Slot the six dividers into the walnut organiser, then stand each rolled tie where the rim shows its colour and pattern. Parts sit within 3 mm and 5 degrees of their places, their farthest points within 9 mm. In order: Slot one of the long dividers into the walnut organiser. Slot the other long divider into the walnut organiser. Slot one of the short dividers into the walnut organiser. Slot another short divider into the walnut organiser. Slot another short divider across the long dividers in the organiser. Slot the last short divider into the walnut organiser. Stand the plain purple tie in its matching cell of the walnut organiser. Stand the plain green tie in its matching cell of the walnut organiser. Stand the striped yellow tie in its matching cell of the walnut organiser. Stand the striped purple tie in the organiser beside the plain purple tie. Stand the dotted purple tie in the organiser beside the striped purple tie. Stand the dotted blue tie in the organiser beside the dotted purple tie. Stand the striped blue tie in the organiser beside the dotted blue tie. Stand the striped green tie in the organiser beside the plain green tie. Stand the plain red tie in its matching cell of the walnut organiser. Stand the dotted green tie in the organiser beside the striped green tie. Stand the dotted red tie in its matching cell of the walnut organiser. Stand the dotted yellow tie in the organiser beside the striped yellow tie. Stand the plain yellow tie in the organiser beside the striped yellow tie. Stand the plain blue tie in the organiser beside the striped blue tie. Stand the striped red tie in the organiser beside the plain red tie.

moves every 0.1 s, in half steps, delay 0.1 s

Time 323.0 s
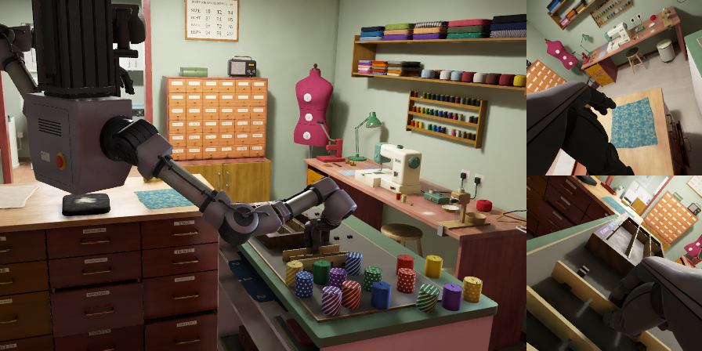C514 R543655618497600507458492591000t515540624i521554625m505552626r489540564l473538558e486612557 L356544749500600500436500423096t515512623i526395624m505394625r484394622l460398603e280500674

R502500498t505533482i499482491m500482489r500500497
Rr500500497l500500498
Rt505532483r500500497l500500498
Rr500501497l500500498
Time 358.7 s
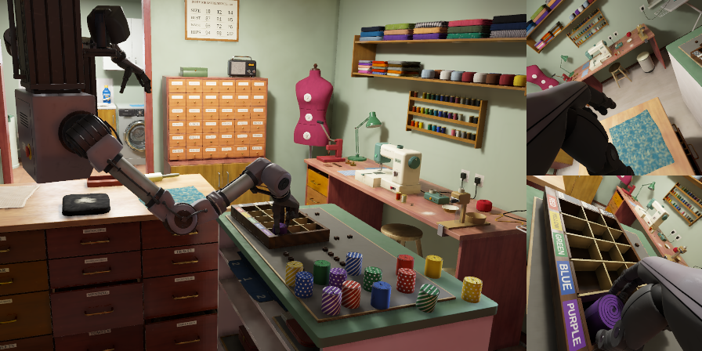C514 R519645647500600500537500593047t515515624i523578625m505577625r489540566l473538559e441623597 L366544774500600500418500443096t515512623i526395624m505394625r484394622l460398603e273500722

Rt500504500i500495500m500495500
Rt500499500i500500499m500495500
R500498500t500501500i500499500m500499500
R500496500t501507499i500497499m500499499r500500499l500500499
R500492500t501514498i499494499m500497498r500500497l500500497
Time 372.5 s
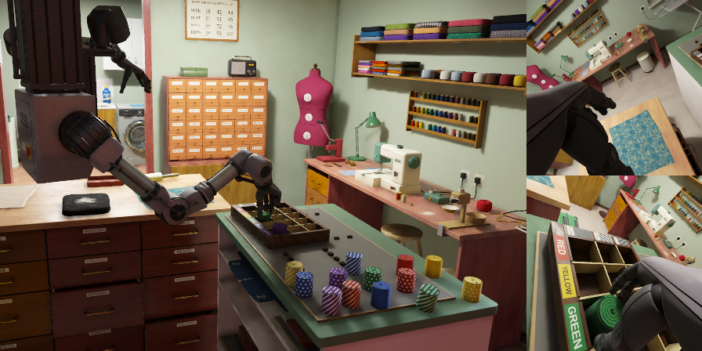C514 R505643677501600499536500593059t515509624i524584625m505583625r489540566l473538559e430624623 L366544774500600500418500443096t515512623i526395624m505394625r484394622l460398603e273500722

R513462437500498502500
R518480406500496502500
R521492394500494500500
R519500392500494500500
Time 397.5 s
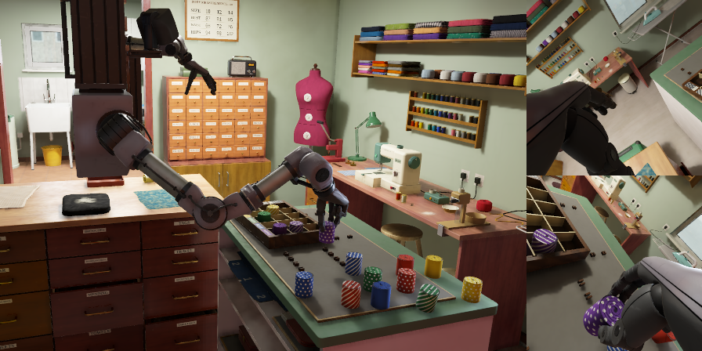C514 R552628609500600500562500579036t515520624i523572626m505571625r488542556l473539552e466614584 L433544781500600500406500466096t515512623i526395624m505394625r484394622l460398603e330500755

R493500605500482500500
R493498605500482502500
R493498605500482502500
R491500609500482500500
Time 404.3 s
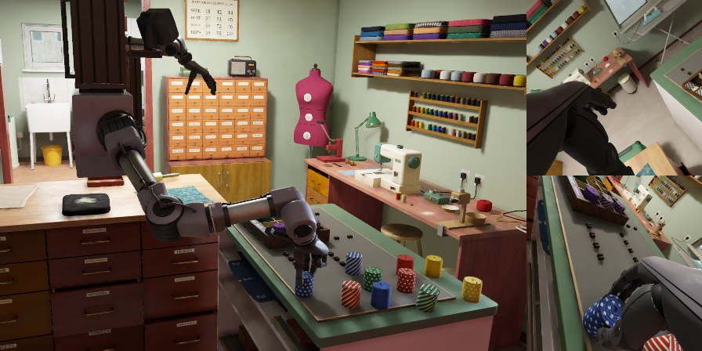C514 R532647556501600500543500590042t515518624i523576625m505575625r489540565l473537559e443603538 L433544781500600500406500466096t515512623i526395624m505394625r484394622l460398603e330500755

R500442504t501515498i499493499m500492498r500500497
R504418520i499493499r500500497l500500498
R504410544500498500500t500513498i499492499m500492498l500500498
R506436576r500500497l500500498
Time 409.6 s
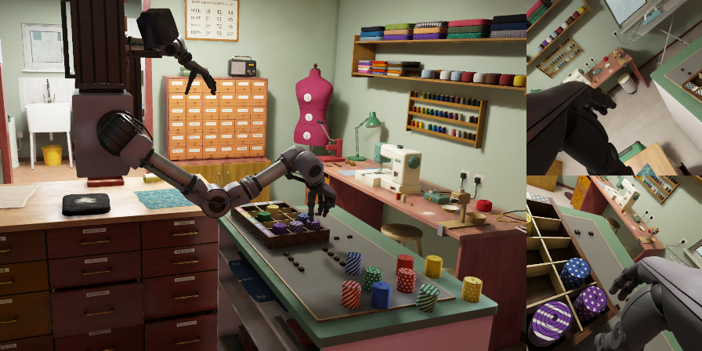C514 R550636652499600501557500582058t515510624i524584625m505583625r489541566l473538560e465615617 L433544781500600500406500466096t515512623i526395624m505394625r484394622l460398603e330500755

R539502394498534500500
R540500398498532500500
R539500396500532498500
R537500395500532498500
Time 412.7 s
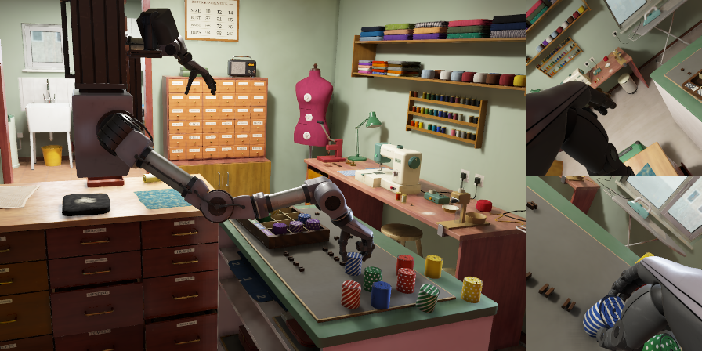C514 R572647593500600500594500535042t515517624i523575625m505575625r489541565l473538559e470610589 L433544781500600500406500466096t515512623i526395624m505394625r484394622l460398603e330500755

R500446502500498500500r500500497
R493422515500492500500t501513498i499493499m500492498r500500497l500500498
R481416532500484500500i499492499l500500498
R467432557500478500500r500500497l500500498
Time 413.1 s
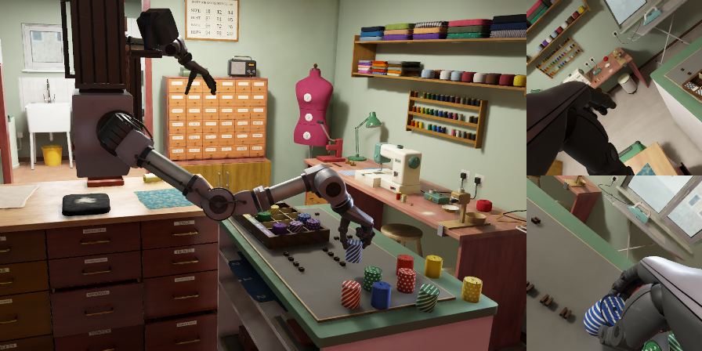C514 R571635595500600500592499538038t515520624i523574625m505574625r489541561l473538556e471608588 L433544781500600500406500466096t515512623i526395624m505394625r484394622l460398603e330500755

R454460578500474502500t501513498l500500498
R445486591500470502500r500501497l500501498
R444494595500470502500
R444500593500470502500
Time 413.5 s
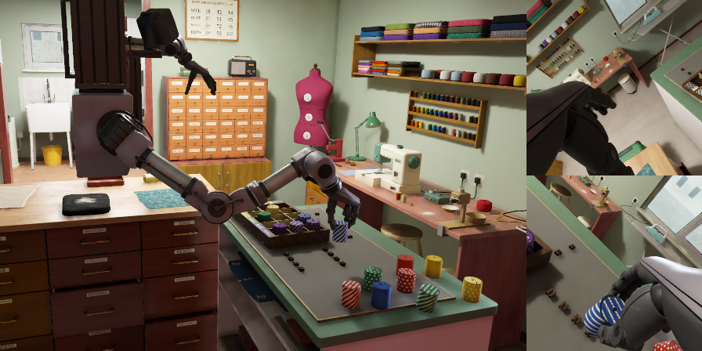C514 R561628611500600500583500555037t515521624i523573625m505573625r488541558l473538553e469612592 L433544781500600500406500466096t515512623i526395624m505394625r484394622l460398603e330500755

R444502595500470500500r500501498l500501498
R444502595500468500500
R446500593500468502500
R446500593500468502500
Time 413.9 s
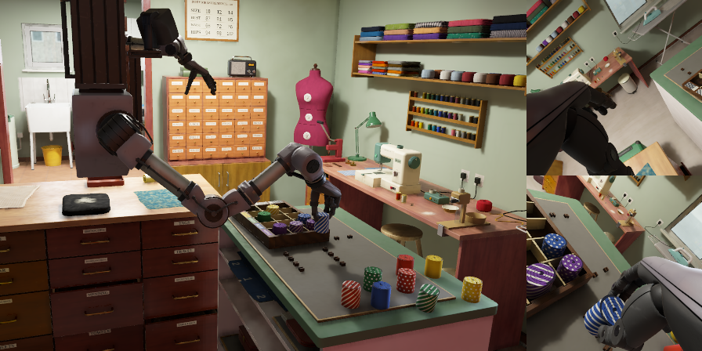C514 R551628628501600500571500570037t515521624i523573625m505573625r488542556l472539552e465618602 L433544781500600500406500466096t515512623i526395624m505394625r484394622l460398603e330500755

R444500593502470502500
R444500595502470502500
R444500595500472502500
R446500593500474500500
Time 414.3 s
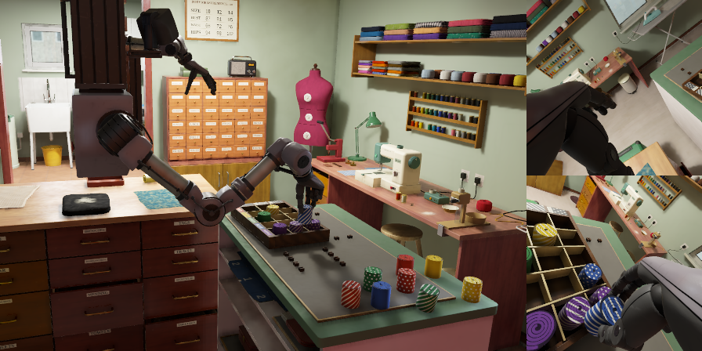C514 R539628647500600500554500584037t515521624i523572625m505573625r488542556l472539551e460621615 L433544781500600500406500466096t515512623i526395624m505394625r484394622l460398603e330500755

R447502589500476500500
R458512572500482500500
R468520553500488502500
R484516525500494502500
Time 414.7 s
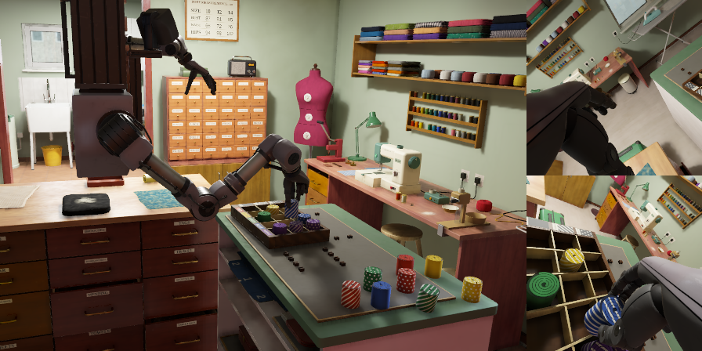C514 R527629667500600500538500592037t515521624i523572625m505572625r488542556l472539551e454621630 L433544781500600500406500466096t515512623i526395624m505394625r484394622l460398603e330500755

R495506510
hold
hold
R500518500
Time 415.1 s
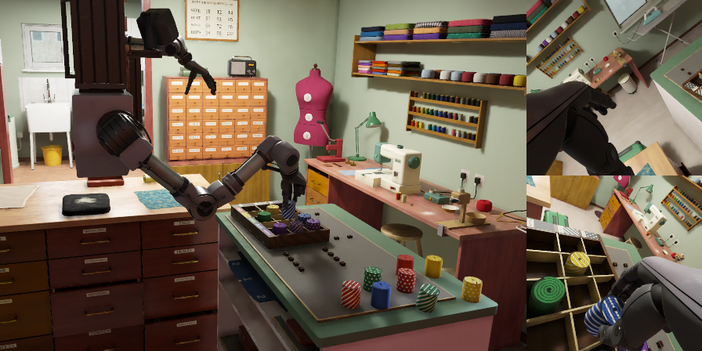C514 R526631669500600500537500593037t515521624i523572625m505572625r488542556l472539551e452622633 L433544781500600500406500466096t515512623i526395624m505394625r484394622l460398603e330500755

R500538500
R500554500500500502500
R502560500
R500548498
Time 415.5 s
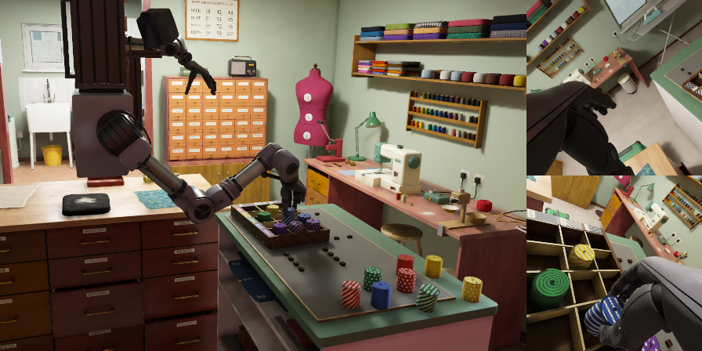C514 R526639669499600500537501593037t515521624i523572625m505572625r488542556l472539551e450624631 L433544781500600500406500466096t515512623i526395624m505394625r484394622l460398603e330500755

R500534498t500509498i500496499m500496499l500501500
R500514500500500500500t500503500i500499500m500499500
R500506500t500499500i500501500m500501500l500499500
R500500500l500499500
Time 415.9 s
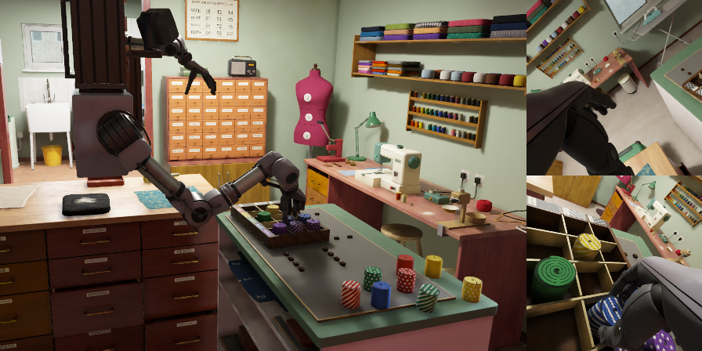C514 R526645669498600500537501593038t515520624i523573625m505573625r488542556l472540551e448626630 L433544781500600500406500466096t515512623i526395624m505394625r484394622l460398603e330500755

R500498500i500501500m500501500
R500496500t501500500i500501500m500501500
R500496500t500498500i500503500m500503500
Rt500493500i501507500m500507500r500499503l500499502
Rt500491500i501509500m500508500r500499505l500499505
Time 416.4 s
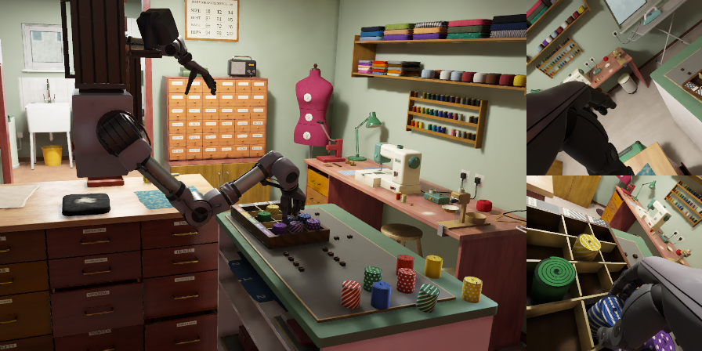C514 R526645669498600500537501593043t515518624i523575625m505576625r488542556l472539551e448626630 L433544781500600500406500466096t515512623i526395624m505394625r484394622l460398603e330500755

Rt500494500i501506500r500499506l500498505
Rr500499506l500499505
R500496500r500499505l500500504
R500480500
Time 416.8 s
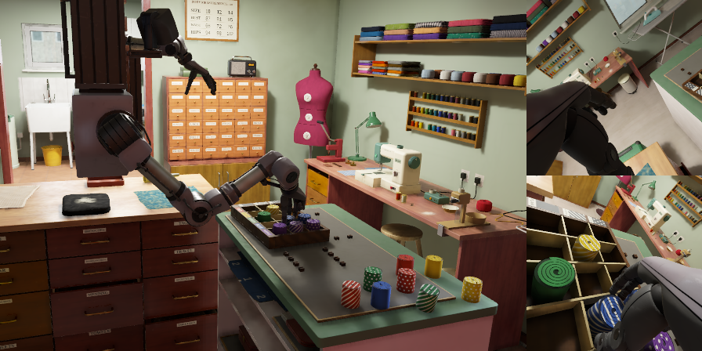C514 R526645669498600500537501593058t515510624i524583625m505583625r489541562l473537557e448626630 L433544781500600500406500466096t515512623i526395624m505394625r484394622l460398603e330500755

R506462496504500500500
R524456476512502497500r500500501
R542464452522506496500
R555480439528508498500
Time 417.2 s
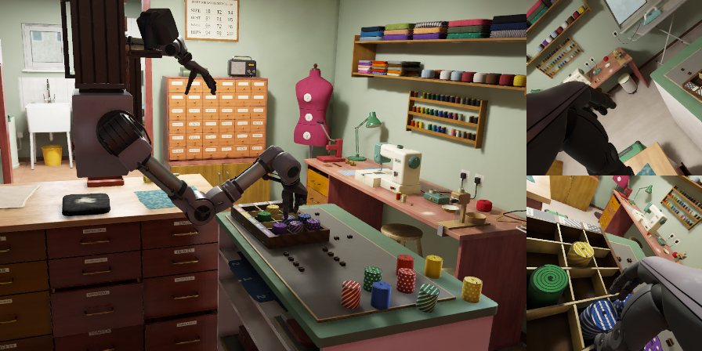C514 R528638667499600504537497593058t515510624i524583625m505583625r489540565l473538559e451625628 L433544781500600500406500466096t515512623i526395624m505394625r484394622l460398603e330500755

R561492437528508498500
R554500445522506498500
R539500461516504497500
R520502478510502497500
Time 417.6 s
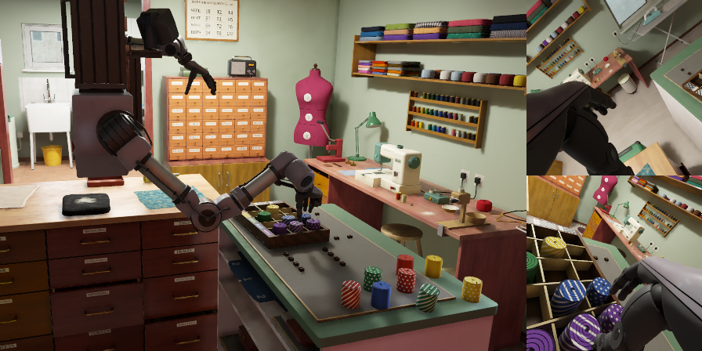C514 R540636656501598521542480589058t515510624i524583625m505583625r489540566l473538559e458624610 L433544781500600500406500466096t515512623i526395624m505394625r484394622l460398603e330500755

R507502491
hold
hold
hold
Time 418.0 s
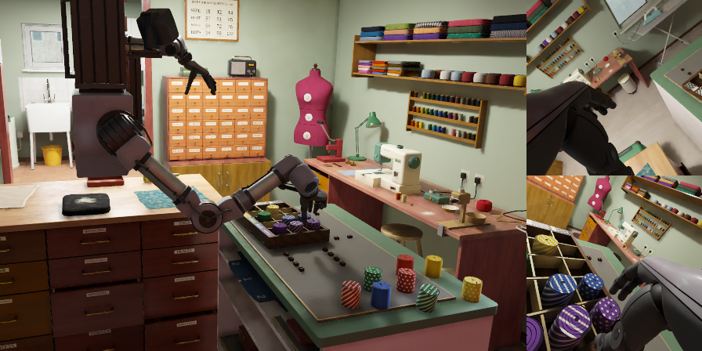C514 R543636653503597525542476587058t515510624i524583625m505583625r489540566l473538559e459623606 L433544781500600500406500466096t515512623i526395624m505394625r484394622l460398603e330500755

B500496500
B502489500
B504480500
B506471501
B508463501
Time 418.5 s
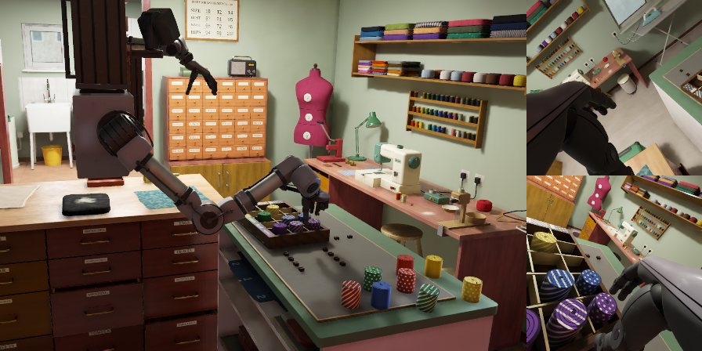C514 R545636650503597525542476587058t515510624i524583625m505583625r489540566l473538559e461624602 L435544778500600500406500466096t515512623i526395624m505394625r484394622l460398603e332500751

B510456501
B511451500
B512445500
B512440500
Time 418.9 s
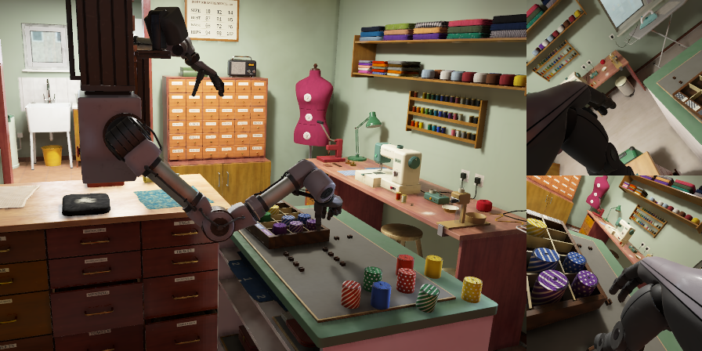C514 R554636635503597525542476587058t515510624i524583625m505583625r489540566l473538559e471624587 L444544763500600500406500466096t515512623i526395624m505394625r484394622l460398603e341500736

B514434501
B515431501
B515430501
B515428501
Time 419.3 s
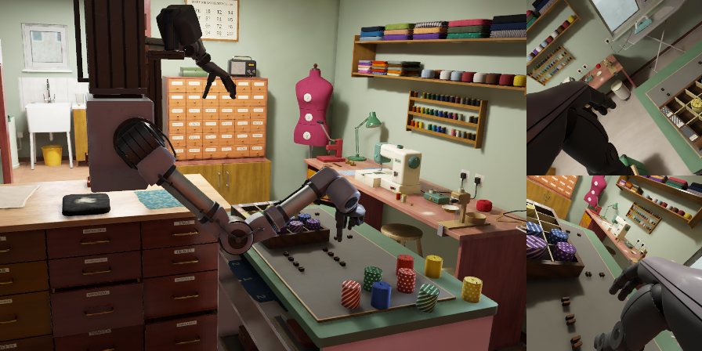C514 R569636612503597525542476588058t515510624i524583625m505583625r489540566l473538559e485624564 L459544739500600500406500466096t515512623i526395624m505394625r484394622l460398603e355500713

B515429501
B515430501
B515431501
B514432501
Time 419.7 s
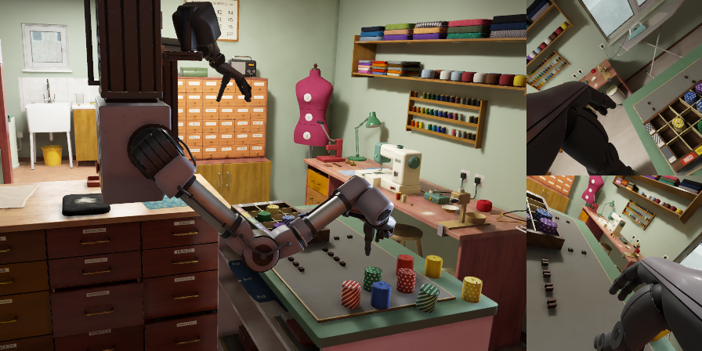C514 R585636586503597525542476588058t515510624i524583625m505583625r489540566l473538559e502623538 L474544714500600500406500466096t515512623i526395624m505394625r484394622l460398603e371500687

B513437500
B513441500
B512447500
B510453501
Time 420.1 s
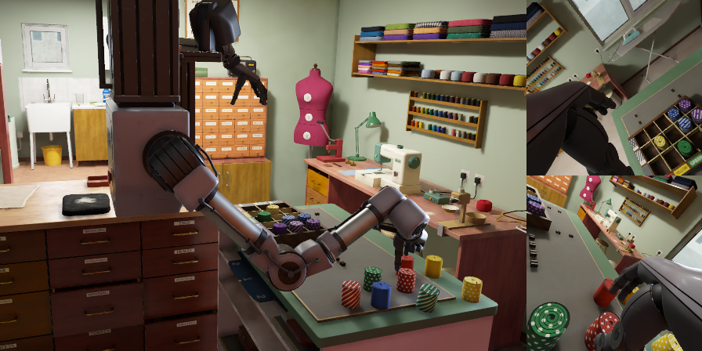C514 R600636563503597525541476588058t515510624i524583625m505583625r489540566l473538559e517623515 L489544690500600500406500466096t515512623i526395624m505394625r484394622l460398603e386500663

B508459501
B507467501
B506475500
B504482500
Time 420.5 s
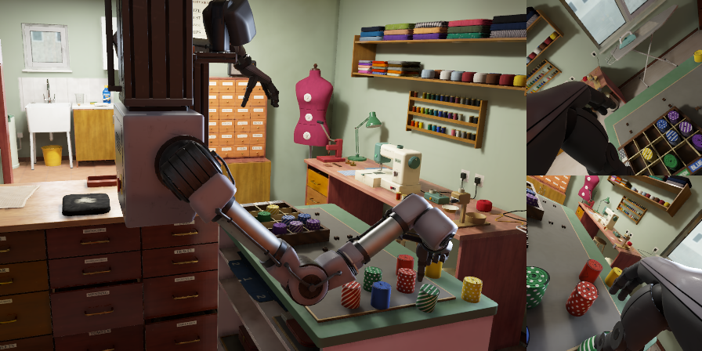C514 R609636548503597525541476588058t515510624i524583625m505583625r489540566l473538559e526623500 L498544675500600500406500465096t515512623i526395624m505394625r484394622l460398603e395500648

B502491500
hold
hold
hold
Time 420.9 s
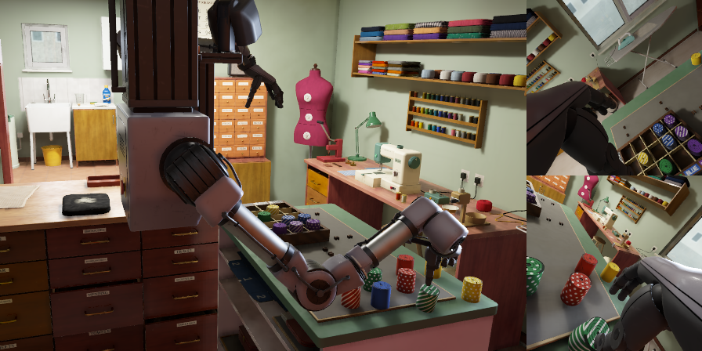C514 R612636544503597525541476588058t515510624i524583625m505583625r489540566l473538559e529623496 L501544671500600500406500465096t515512623i526395624m505394625r484394622l460398603e398500644

hold
R500504498
R501524488500500498500
R500546478502502496500t500502500i500498500m500499500
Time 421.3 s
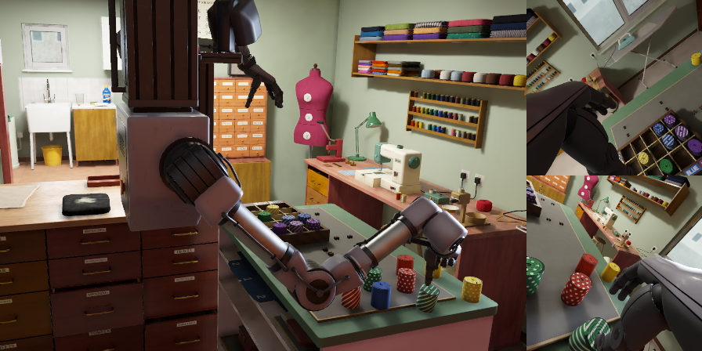C514 R612636544503597525541476588058t515510624i524583625m505583625r489540566l473538559e529624496 L501544671500600500406500465096t515512623i526395624m505394625r484394622l460398603e398500644

R501560486t500506500i499495500m500495500
R502558502
R503538508t500505500i500495500m500495500
Rt500504500i500495500m500495500
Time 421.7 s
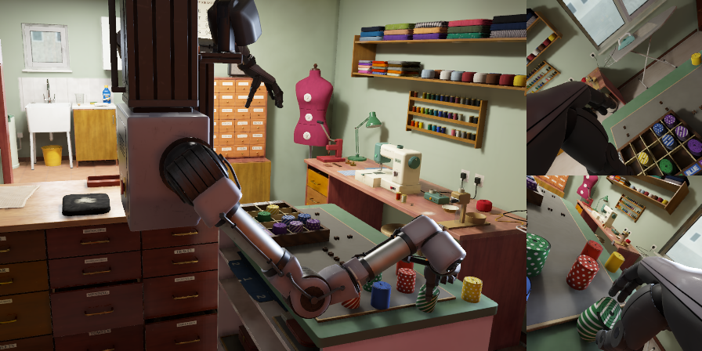C514 R612646542504596526541474587050t515514624i523579625m505580625r489540566l473538559e526627493 L501544671500600500406500465096t515512623i526395624m505394625r484394622l460398603e398500644

R500502500t500499500i500495500m500495500
Rt500498500i500495500m500495500
Ri500501500m500495500
Ri500501500m500495500
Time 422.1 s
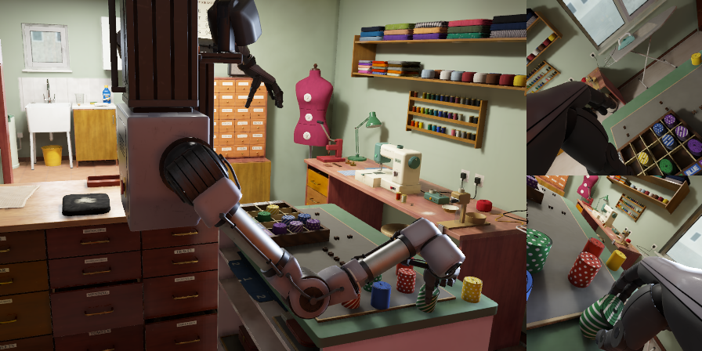C514 R612649542505596526541474587044t515514624i523574625m505573625r489540566l473538559e525627494 L501544671500600500406500465096t515512623i526395624m505394625r484394622l460398603e398500644

R500502500m500498500
Rt500506500i500496500
Rt500512499i499493499m500497499r500500497l500500498
Rt501516498i499492499m500494498
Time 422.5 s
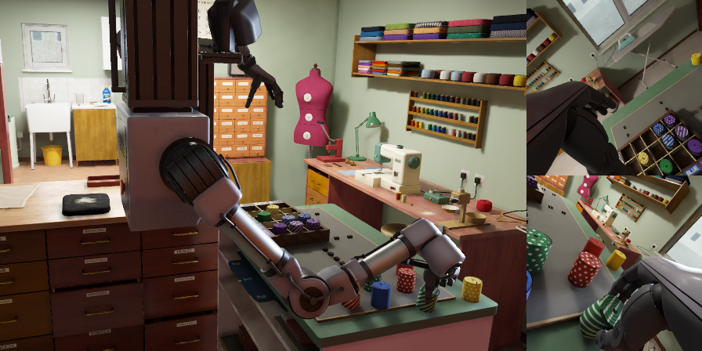C514 R612649542505596526541474587043t515515624i523574625m505572625r489540566l473538559e525627494 L501544671500600500406500465096t515512623i526395624m505394625r484394622l460398603e398500644

Rt501514498m500493498r500500497l500500497
Rt501514498i499492499m500491498r500500497
Rl500500498
R500496500498500500500t501509499i500495499m500494499r500500497l500500498
R500482502494500501500t501510499m500495499r500500497l500500498
